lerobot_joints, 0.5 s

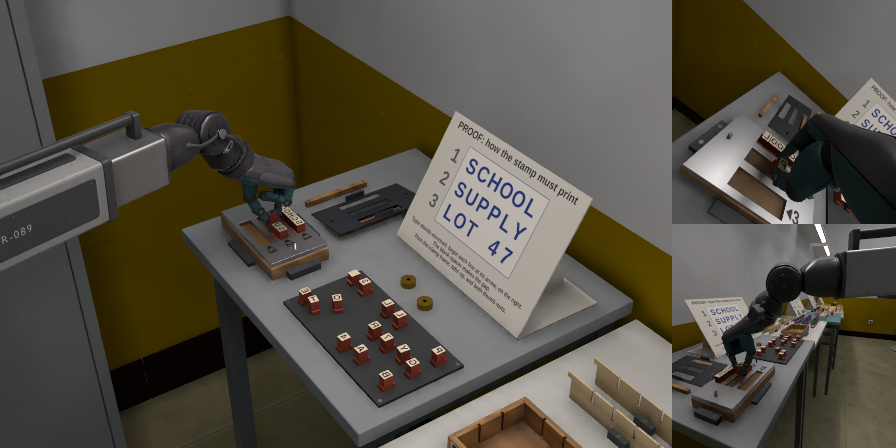R joints -26 85 86 -14 -50 25, 666 279 66, 1 1 -100, 99 13 1, 0, tips 15 35 122, 16 61 122, 7 32 70, -8 28 64, -17 31 56. Torso joints 693. Base. Camera 237 -1026 963, 32 76 -56, 91 -41 -4
{"j1.pos": -26.0, "j2.pos": 85.2, "j3.pos": 86.1, "j4.pos": -14.4, "j5.pos": -50.2, "j6.pos": 24.7, "grip.pos": 0, "thumb_x.pos": 14.6, "thumb_y.pos": 35.3, "thumb_z.pos": 121.6, "index_x.pos": 15.9, "index_y.pos": 60.9, "index_z.pos": 122.0, "middle_x.pos": 6.9, "middle_y.pos": 32.5, "middle_z.pos": 70.2, "ring_x.pos": -8.2, "ring_y.pos": 28.4, "ring_z.pos": 64.2, "little_x.pos": -17.0, "little_y.pos": 31.1, "little_z.pos": 56.2, "t1.pos": 692.7, "forward.pos": 0.0, "left.pos": 0.0, "turn_left.pos": 0.0}

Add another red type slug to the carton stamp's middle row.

{"j1.pos": -26.5, "j2.pos": 81.0, "j3.pos": 51.2, "j4.pos": -22.7, "j5.pos": -36.0, "j6.pos": 30.5, "grip.pos": 0, "thumb_x.pos": 16.1, "thumb_y.pos": 50.1, "thumb_z.pos": 116.3, "index_x.pos": 18.2, "index_y.pos": 47.7, "index_z.pos": 118.2, "middle_x.pos": 6.9, "middle_y.pos": 32.5, "middle_z.pos": 70.2, "ring_x.pos": -8.4, "ring_y.pos": 28.5, "ring_z.pos": 62.5, "little_x.pos": -16.5, "little_y.pos": 31.2, "little_z.pos": 57.2, "t1.pos": 692.8, "forward.pos": 0.0, "left.pos": 0.0, "turn_left.pos": 0.0}
